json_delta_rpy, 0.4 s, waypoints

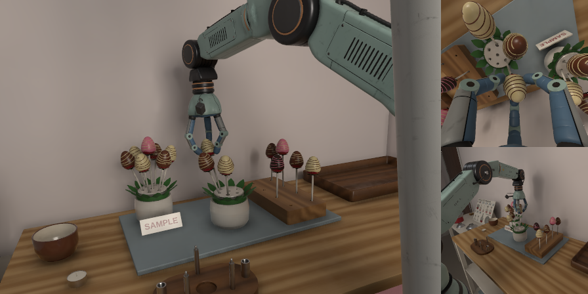R 603 163 213, -6 -1 -100, 82 57 -6, 36, tips 0 -26 146, 22 13 146, -22 13 146. Base. Camera -235 445 415, 91 -35 -22, -37 -93 -5

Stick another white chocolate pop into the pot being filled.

{"arm": {"position": {"x": -5.8, "y": -3.9, "z": -19.8}, "grip": 0.15, "thumb": {"thumb_x": 0.0, "thumb_y": 4.6, "thumb_z": -2.2}, "index": {"index_x": -6.4, "index_y": -3.9, "index_z": -2.2}, "middle": {"middle_x": 4.8, "middle_y": -2.4, "middle_z": -1.8}}, "base": {"forward": -0.2, "left": -0.1, "turn_left": 0.0}}
